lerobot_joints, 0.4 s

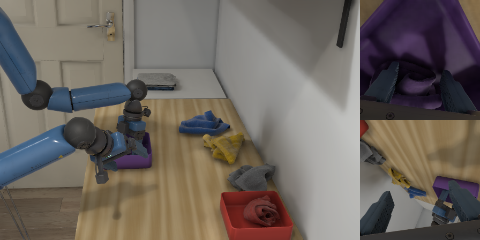R joints -8 -6 119 30 -75 -80, 496 -48 952, 50 56 -66, -85 16 -51, 89. L joints 9 15 80 6 -105 -145, 492 254 805, -15 -13 -98, 67 -74 0, 67. Torso joints 707. Base. Camera 501 -1135 1590, 11 90 -43, 99 -11 3
{"right_j1.pos": -8.1, "right_j2.pos": -5.6, "right_j3.pos": 119.2, "right_j4.pos": 30.0, "right_j5.pos": -74.7, "right_j6.pos": -79.9, "right_grip.pos": 95, "left_j1.pos": 8.6, "left_j2.pos": 15.2, "left_j3.pos": 80.3, "left_j4.pos": 6.5, "left_j5.pos": -105.0, "left_j6.pos": -145.4, "left_grip.pos": 72, "t1.pos": 707.1, "forward.pos": 0.0, "left.pos": 0.0, "turn_left.pos": 0.0}

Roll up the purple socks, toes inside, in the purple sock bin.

{"right_j1.pos": -8.1, "right_j2.pos": -5.6, "right_j3.pos": 119.2, "right_j4.pos": 30.0, "right_j5.pos": -74.7, "right_j6.pos": -79.9, "right_grip.pos": 95, "left_j1.pos": 7.8, "left_j2.pos": 13.5, "left_j3.pos": 82.1, "left_j4.pos": 7.1, "left_j5.pos": -105.5, "left_j6.pos": -144.5, "left_grip.pos": 72, "t1.pos": 707.0, "forward.pos": 0.0, "left.pos": 0.1, "turn_left.pos": 0.0}
